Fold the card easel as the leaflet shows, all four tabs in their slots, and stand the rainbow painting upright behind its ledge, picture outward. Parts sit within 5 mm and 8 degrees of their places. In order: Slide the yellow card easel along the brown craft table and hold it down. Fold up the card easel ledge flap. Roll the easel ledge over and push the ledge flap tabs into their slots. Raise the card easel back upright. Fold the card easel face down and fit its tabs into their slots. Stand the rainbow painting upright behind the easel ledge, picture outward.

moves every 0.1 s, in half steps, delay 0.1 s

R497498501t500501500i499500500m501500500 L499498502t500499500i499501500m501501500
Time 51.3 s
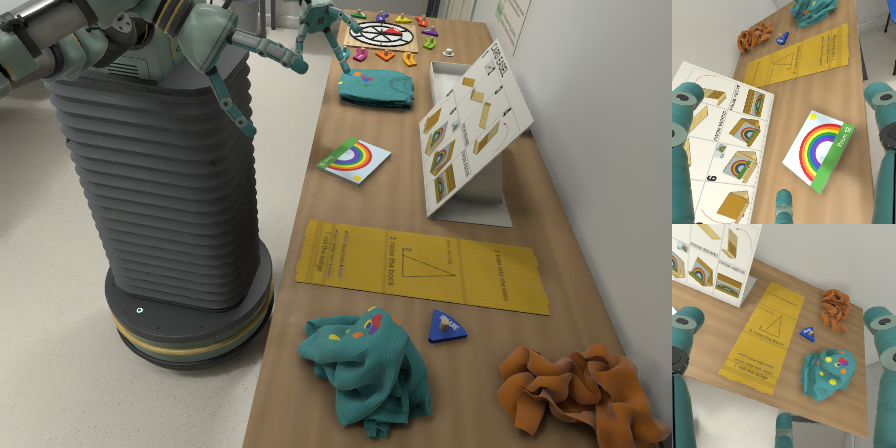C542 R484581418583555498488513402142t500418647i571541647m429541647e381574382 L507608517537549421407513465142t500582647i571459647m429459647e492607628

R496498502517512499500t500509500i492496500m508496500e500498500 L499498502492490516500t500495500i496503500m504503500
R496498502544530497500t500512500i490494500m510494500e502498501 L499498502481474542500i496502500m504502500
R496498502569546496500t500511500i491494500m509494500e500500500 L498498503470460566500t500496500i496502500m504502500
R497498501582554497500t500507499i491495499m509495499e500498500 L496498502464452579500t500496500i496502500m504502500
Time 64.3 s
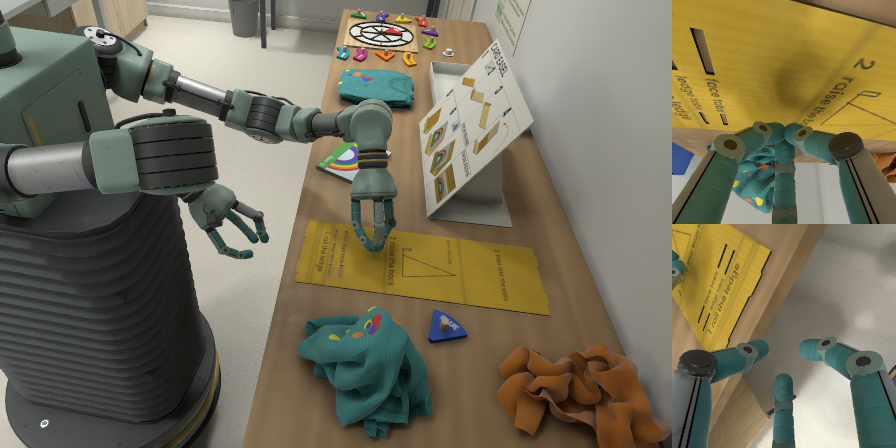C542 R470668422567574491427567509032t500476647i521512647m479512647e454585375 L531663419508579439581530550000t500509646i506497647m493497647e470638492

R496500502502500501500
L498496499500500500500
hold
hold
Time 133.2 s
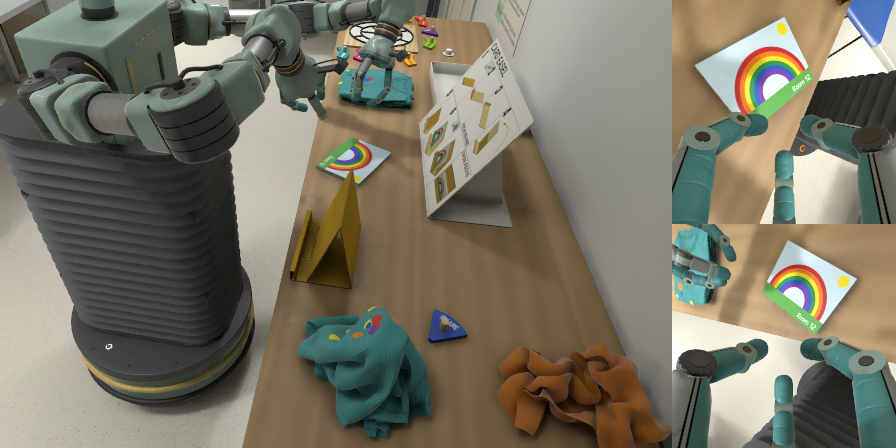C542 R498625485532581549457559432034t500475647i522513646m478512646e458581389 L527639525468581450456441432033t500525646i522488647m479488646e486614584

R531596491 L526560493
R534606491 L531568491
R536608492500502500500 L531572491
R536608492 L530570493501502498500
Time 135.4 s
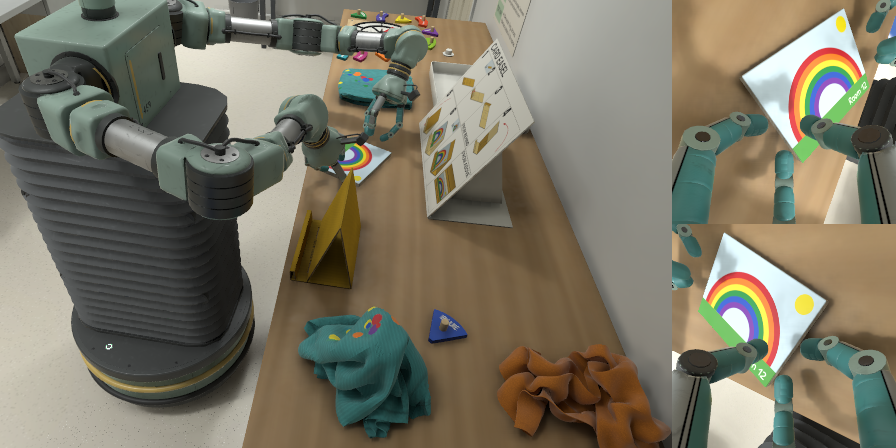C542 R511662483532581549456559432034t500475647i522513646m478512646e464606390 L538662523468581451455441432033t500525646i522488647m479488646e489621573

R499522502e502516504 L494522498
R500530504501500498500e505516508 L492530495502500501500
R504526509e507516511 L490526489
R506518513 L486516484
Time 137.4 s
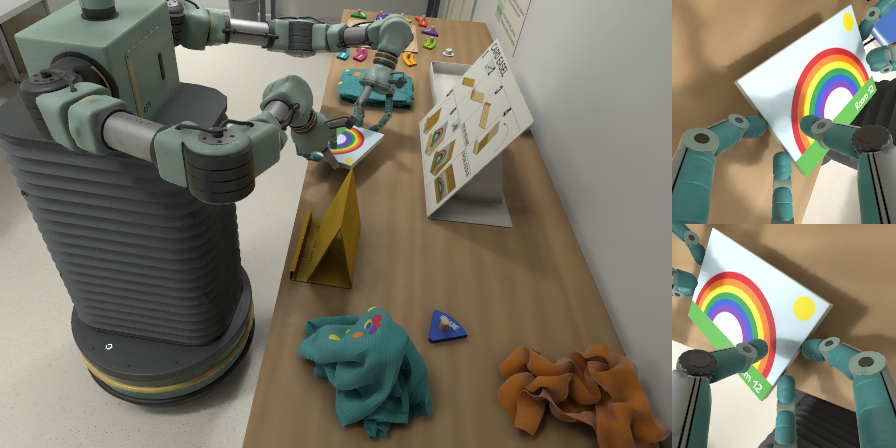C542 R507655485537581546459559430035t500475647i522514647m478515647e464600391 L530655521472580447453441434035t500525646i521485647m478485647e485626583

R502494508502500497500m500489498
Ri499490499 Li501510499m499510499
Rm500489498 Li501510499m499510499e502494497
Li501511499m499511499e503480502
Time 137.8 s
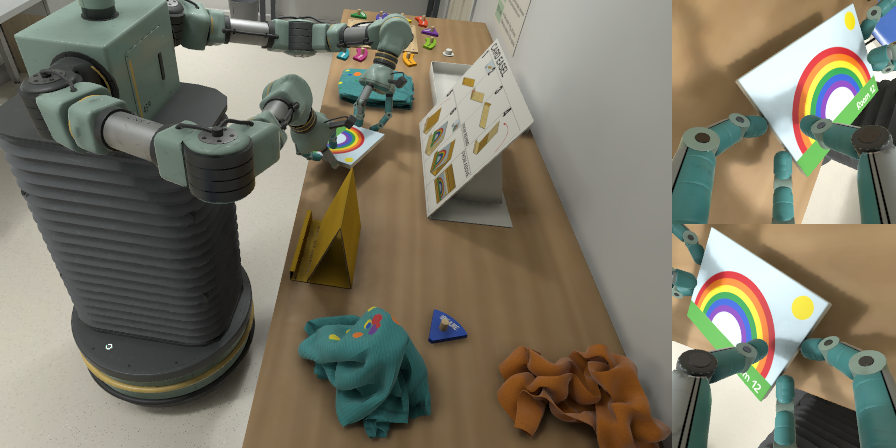C542 R506655485537581546459558430034t500475647i522513647m478514647e464599391 L530655521472580447453441434034t500525646i521486647m478486647e485625583

Le502468508
Ri499490498m500489498 Li502511499e502464508
Le503460507
Rm500488498 Li502511498e504456505
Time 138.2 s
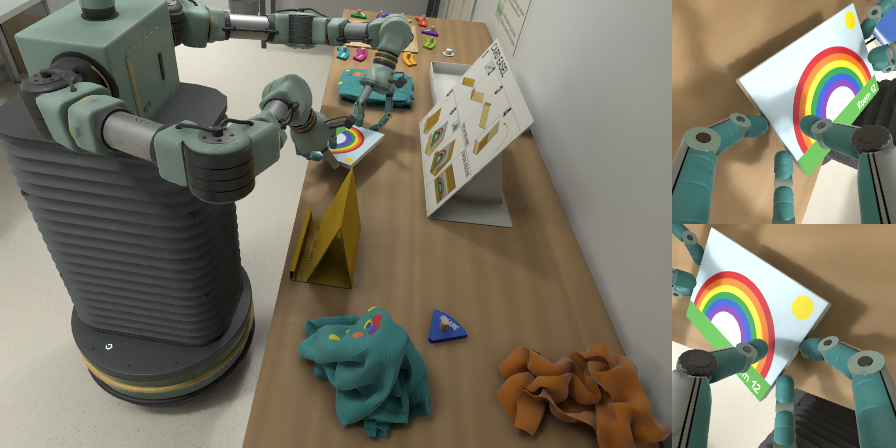C542 R506655485537581546459558430034t500475647i522513647m478513646e464599391 L530655522472581447453441434034t500525646i521487647m479487647e485621585

Le502456504
Le504454500
Le504458498
Le504454498
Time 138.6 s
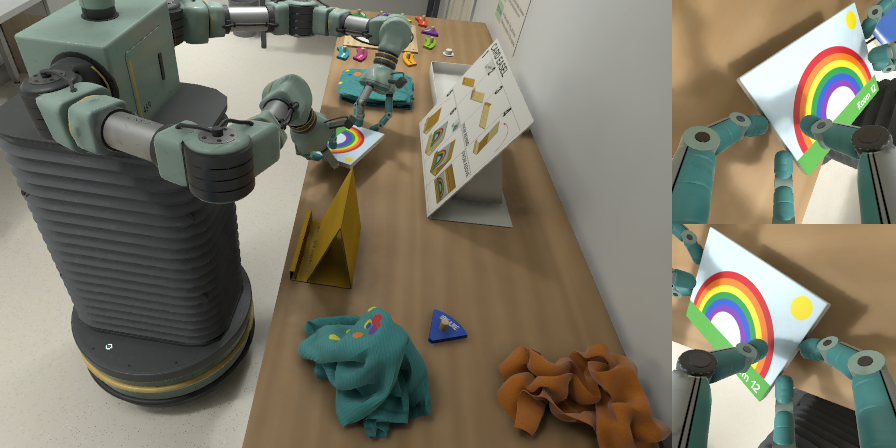C542 R506655485537581546459558430034t500475647i521513646m478513647e464599391 L530655522472581448453441434034t500525646i522488646m479487647e484611587

Re504508505 Lm498511498e504454493
Rm501488498e504512505 Le504452490
Le507450485
Li502510499m498510499e506454483
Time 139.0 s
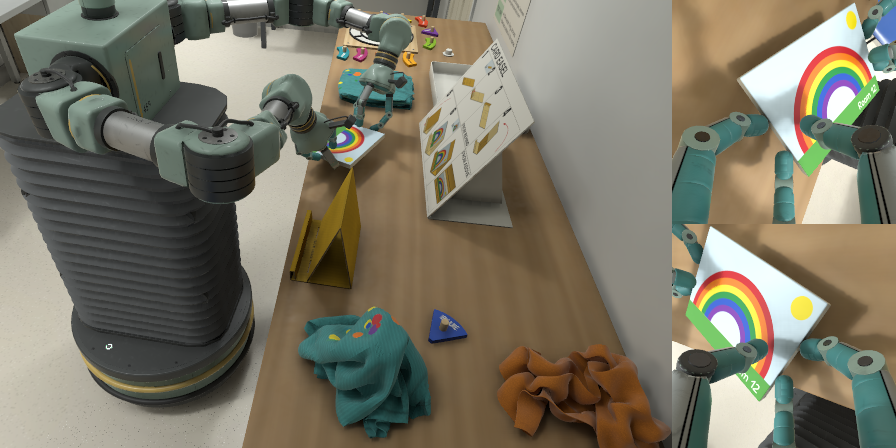C542 R506655485537581546459558430034t500475647i521513646m478513647e464600391 L530655522472580447453441434033t500525646i522488646m479488646e484605588

Ri500490498 Le506452480
Le505452477
R503490507503498495500 L486494484493500503500e503456481
R496484502505494489500i500490499 L479486484482500505500i502509500
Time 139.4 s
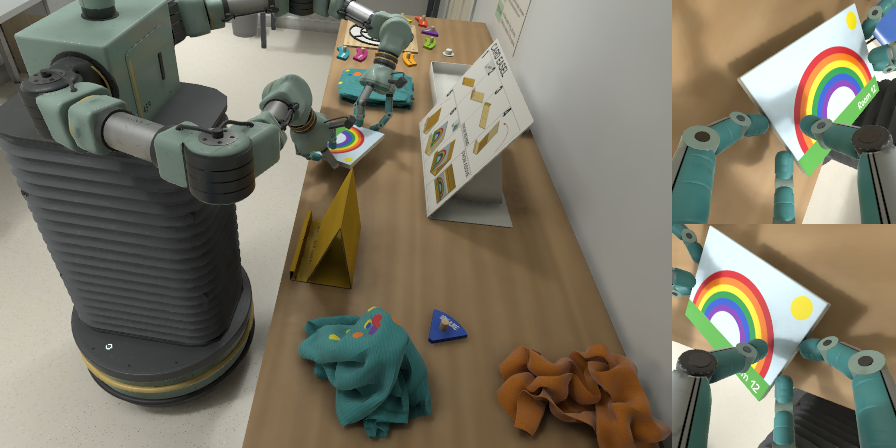C542 R506656485537581546459558430034t500475647i521513646m478513647e464600391 L530655522472580447453441434033t500525646i522488646m479488646e484597586

R489472495507490481500 L467476481467496508500
R475454484506484471500 L447458479455494505500m497510500
R465436473504478464500m501488498e457478445 L430444472449490499500
R461428461499474460500 L421432460449488491500m497509500
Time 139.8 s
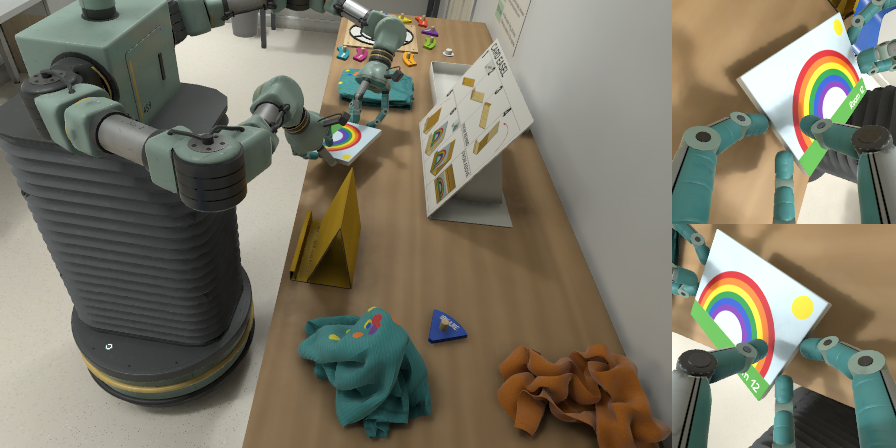C542 R504652482541577549468563429034t500475647i522513647m478513646e461600387 L526651521473571434456430443033t500525646i522488647m479488646e482595591

R464428452498472458500 L420432450453488485500m497509500
R472436440499472457500 L427436433463486477500i502508499
R482444427503470454500 L436442417473484471500
R491452414504468455500 L446450402480482468500m497507500
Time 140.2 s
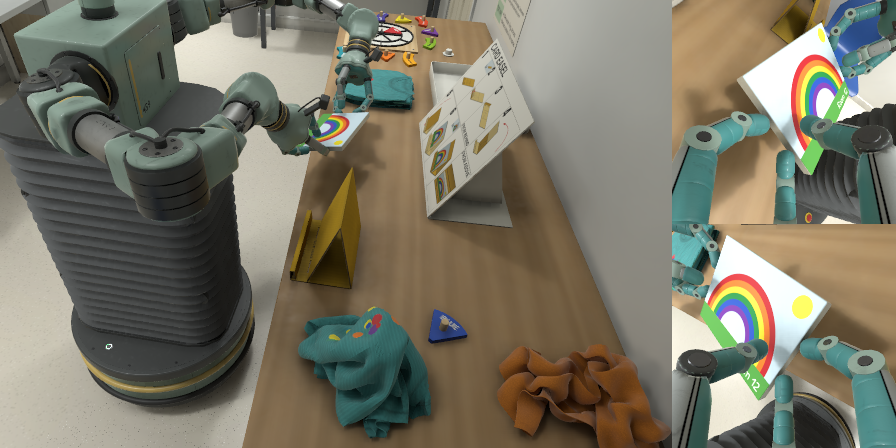C542 R498640471551566555496566425034t500475647i522512647m478512646e447595371 L515640513489555417451425456033t500525646i521489646m478489646e470598608

R497458404504468455500e382516414 L453456390482482465500i502506500m497507501e500482496
R499466400502470456500e382512425 L458466383483484463500m497506501e516466475
R501474401499474457500e386508438 L461474381483486463500
R498484406496480457500i499492499m501489499 L463482382486488463500
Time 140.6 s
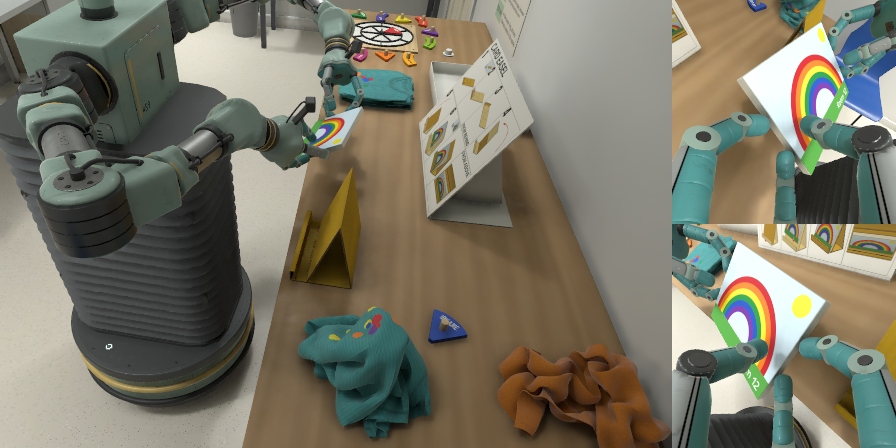C542 R498635455555555563520564426033t500475647i522511646m479511646e431596360 L511635499507550414442431456033t500525646i521489646m478489646e468595609

R497492411495484459500 L465488383486492463500i503506501m497506501
R493500413493486458500 L463496382486496463500e550372364
R491506414493488458500i499493499m500490499 L465502383487498461500i503506501m497507501e551388343
R492510419495490459500 L468510390490496460500e553428344
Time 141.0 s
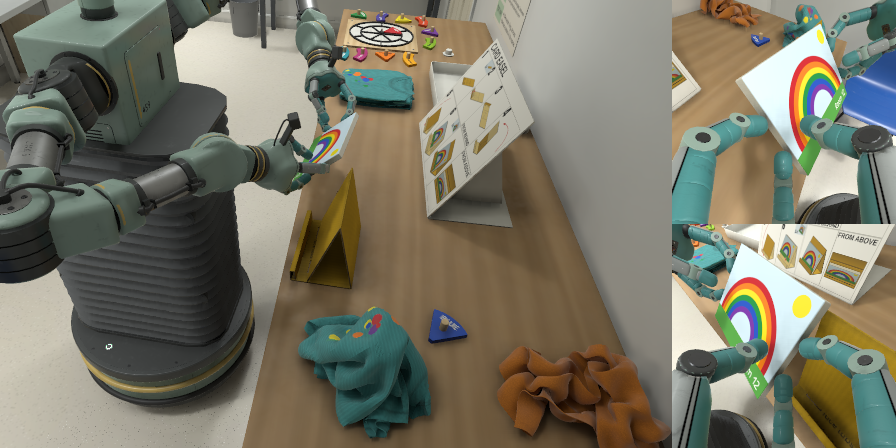C542 R497634438561545565539555426033t500475647i522511646m478512647e412599352 L507633483521541411431441457034t500525646i521487647m478486647e474579597

R491512428496490462500i499493499 L474512399491496461500e551474362
R494512435495492464500e442552492 L477514405492496464500i504508500m497509500e550508383
R495512440495492466500e448554493 L478514411491498466500e549532396
R494512442495492466500i500494500m501490498e454550497 L477514412492498467500m497509500e546548408
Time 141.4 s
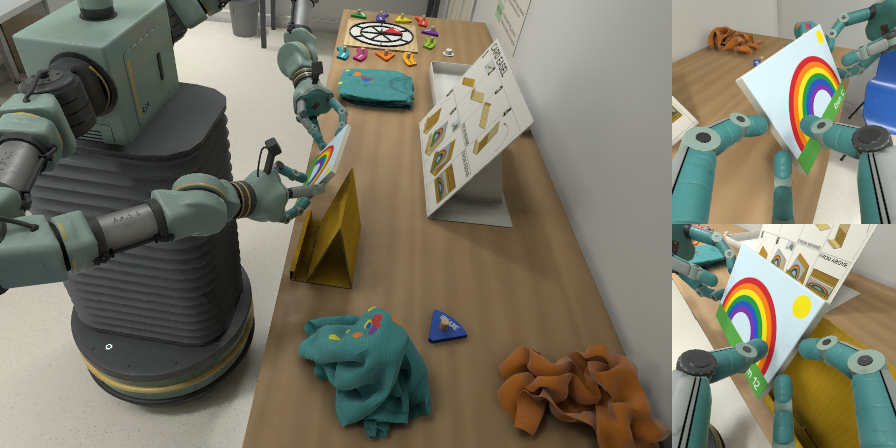C542 R496636421567533566553541426033t500475647i521511646m478512647e395608348 L504636466533531411422457456034t500525646i522487647m479487647e483571572

R493512444496492469500m501491498e461538499 L477514412492500467500e544562414
R491516447496494469500 L478516415493500470500m496509500e541576424
R492518452496494469500 L480518419493500470500m496508500e538586429
R496516472497494475500i499494500e491530504 L484518435494502475500
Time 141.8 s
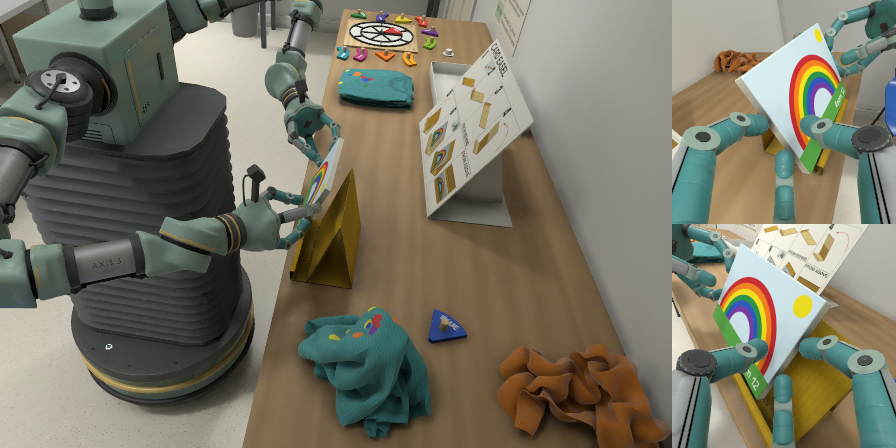C542 R495638410571525566559530425033t500475647i522512647m479511646e389612348 L503638456539523411417468455033t500525646i522488646m479489647e488578563

R499512490498494480500m500492499e498536503 L489514450495502482500
R499510502501494487500e500546504 L492510464494504487500i504506500m496506500
R495510504502494489500e498552506 L491508469495504490500
R496510507503494492500i500493499m501491500e497558508 L490508470496504491500i504506501m496505500
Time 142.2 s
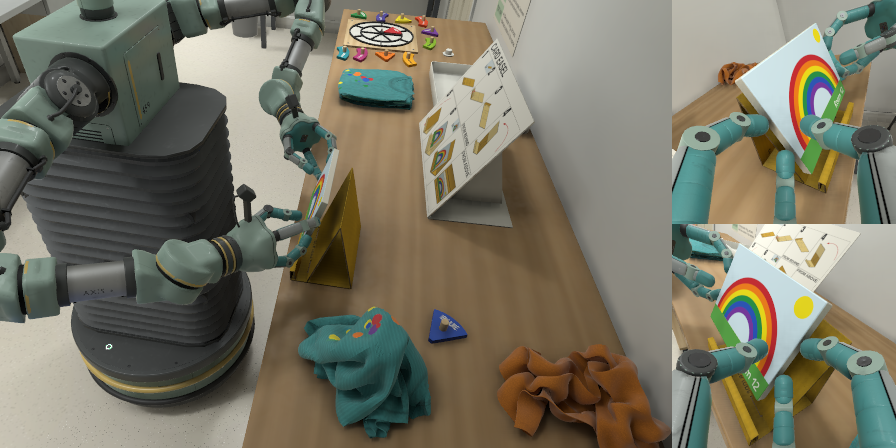C542 R495641404572518566563521425034t500475647i522513647m478513646e385617348 L502641450542517411414476455033t500525646i521488646m478489646e492588556

R494510506501496491500e496560510 L491508469496504491500
R493510503501496491500e495562511 L491508469498504492500m497505501
R493512503501496491500e494564513 L491510469497504489500i505505502m497505501
R493512500502496489500e496562514 L491510469497504489500
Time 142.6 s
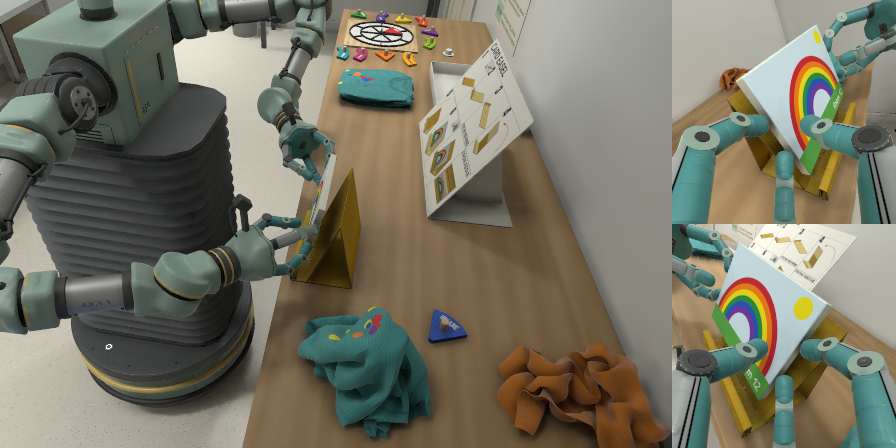C542 R495643402573516566564517425034t500475647i521513647m478513647e383624350 L502643447543514411413480455034t500525646i521488646m478488646e493592553

R493510503e497550512 L491508473
Ri501492499m502490498
L493498484
hold
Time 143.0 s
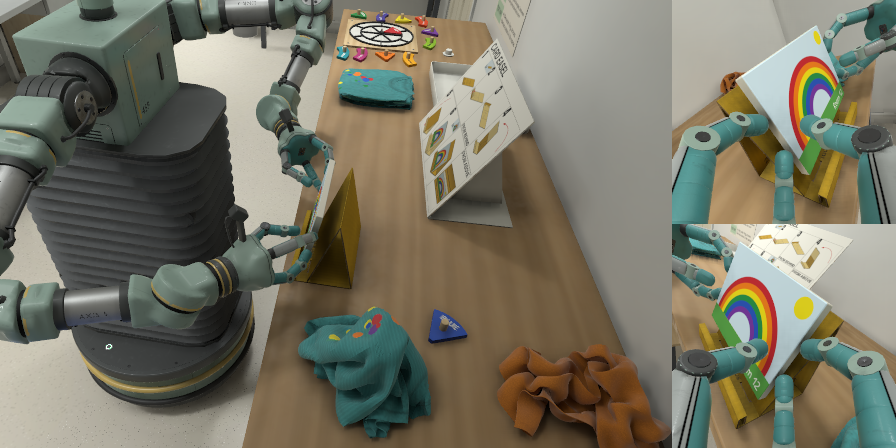C542 R495645400574514566564516425034t500475647i521513647m478513647e382629351 L501645445543512411412483455033t500525646i522488646m479488646e493594551

Lm496505501
hold
R495498518 L492500486
R494508520 L493508489i504505501e503516492
R493520522e504536509 L492520490e504536500
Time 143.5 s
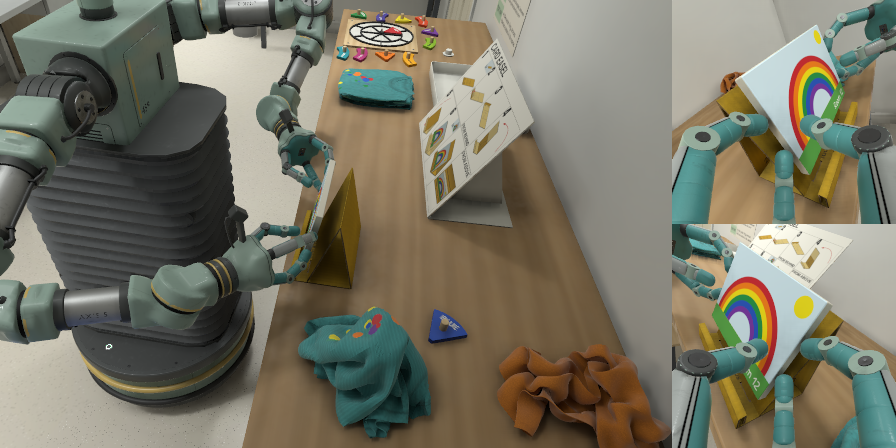C542 R495645400574513566564515425034t500475647i522513647m479513647e382629351 L501645445543512411412483455034t500525646i522488647m479488646e493594551

R494532525503498499500e502552515 L494534491500506500500m495505501e504554505
R494540525m501491499e500560519 L494540491
R495538523e503556518 L495540490
R496532521e505550518 L493532489m495505501
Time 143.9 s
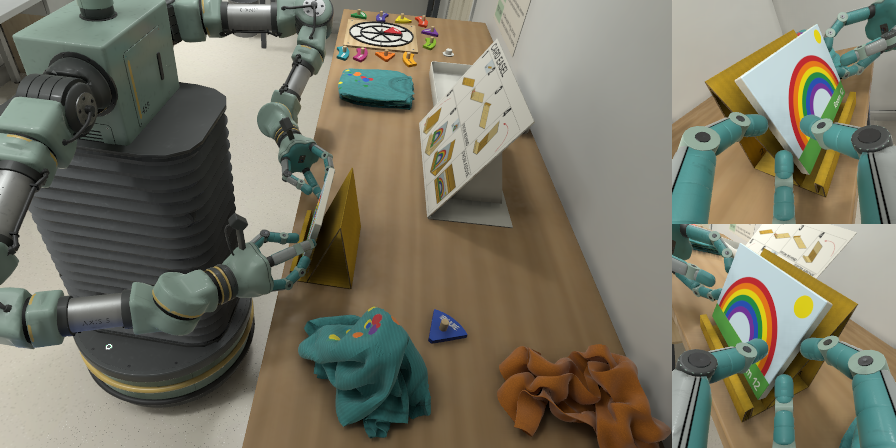C542 R494652401575513565563515424034t500475647i522513647m479512646e381637353 L502652446542512410412483456034t500525646i522487647m479488647e494603553

R497524519e507544516 L493526489
R497516519502496501500m500491499e508536514 L493516489
R499508516e507528511 L495508490i505505501
R500502512502496504500i500492499e509520508 L496502491499504502500
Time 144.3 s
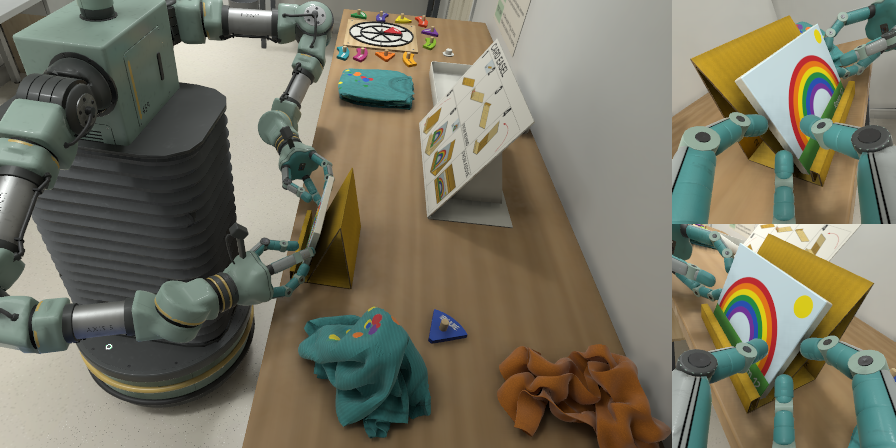C542 R494656401575514565563516424034t500475647i522512647m479512646e380641355 L502656446542512410412483456034t500525646i521487647m479488647e494606553

R501498506e511514505 L500498493500504504500
R502498501503496507500e512510503 L501496498500504507500m494504501
R502496494503496507500i499494499 L504496505502504508500
R501494484i499496499m499495500e511506502 L505494515
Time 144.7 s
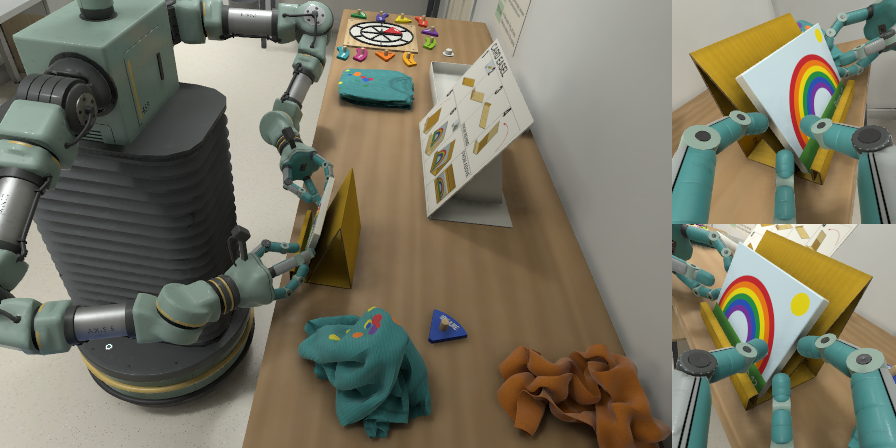C542 R495656400574515566564518425031t500475647i522508646m479508646e381643355 L502656446541513410412480457034t500525646i523489647m478489647e494606553

R496490469502498504500e502510504 L506490532500502504500i502502501e496500545
R490478456i499504501m500503501e495510504 L505478548i499499500m501498500e493500564
R481456455499500502500i500506501m500507501e489502503 L499454554i497496499m504496499e490480569
R477436462i500506501m500507500e484484495 L492434550i496496499
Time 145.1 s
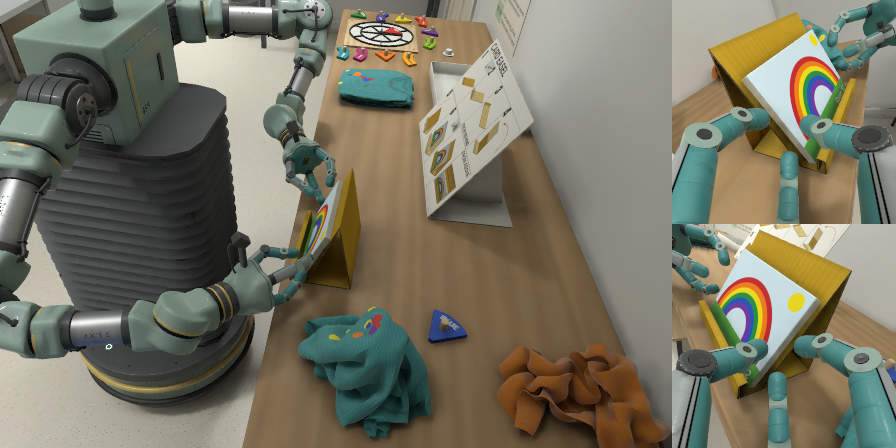C542 R494654394573516567564520426031t500475647i521509646m479508647e380644356 L503653452540515410412478458036t500525646i524490647m476490647e493605562

R476424466 L489422540
R477428473m500502500 L487430532m501499500
R483442482 L490444524
R488460490 L492462516
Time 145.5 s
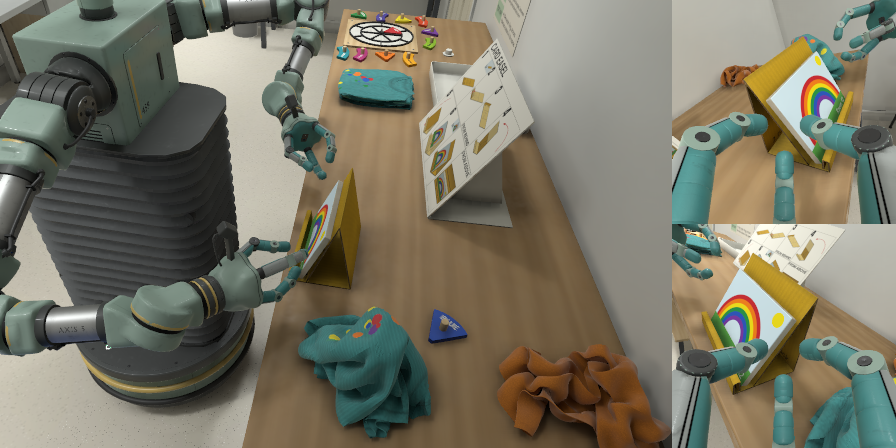C542 R490642388573516567564520426033t500475647i521512646m478512646e377638354 L501642458540515409412478458034t500525646i522487647m478488647e491595569

hold
hold
hold
hold
hold
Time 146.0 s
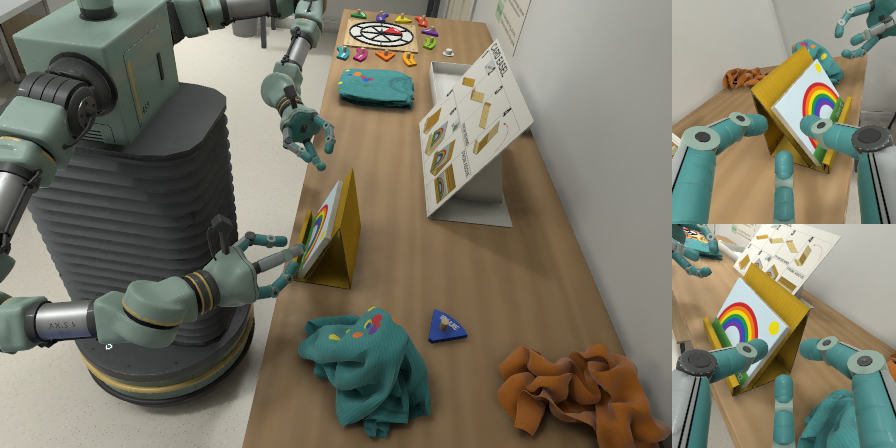C542 R490640388573516567564520426033t500475647i521512646m478512647e377637353 L501640459540515409412478458034t500525646i522487647m478487647e490593570

hold
L501498506
R498496503
hold
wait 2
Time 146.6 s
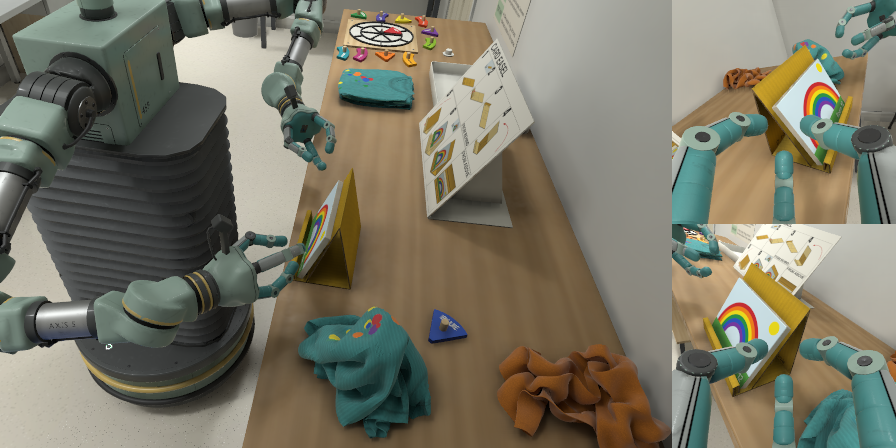C542 R490640388573516567564520426033t500475647i521512646m478512647e377637353 L501640459540514409412478458034t500525646i522487647m478487647e490593571

hold
hold
hold
hold
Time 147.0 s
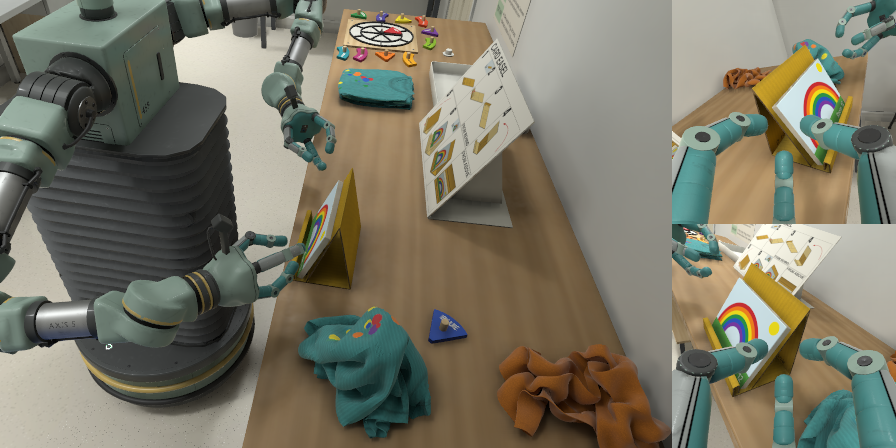C542 R490640388573516567564520426033t500475647i521512646m478512647e377637353 L501640459540515409412478458034t500525646i522487647m478487647e490593571

hold
hold
hold
hold
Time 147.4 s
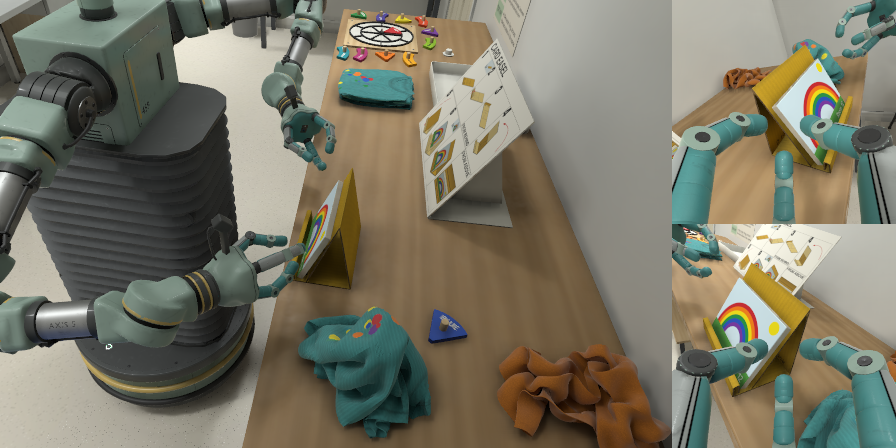C542 R490640388573516567564520426033t500475647i521512646m478512647e377637353 L501640459540514409412478458034t500525646i522487647m478487647e490593571

done
